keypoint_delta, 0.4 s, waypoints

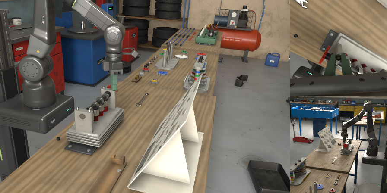R -112 419 1066, 0 100 0, 34 0 -94, 12. Base. Camera 1400, 2 40 92, 100 -5 0

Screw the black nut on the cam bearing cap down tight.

R500499501496500514507500486 B500500500
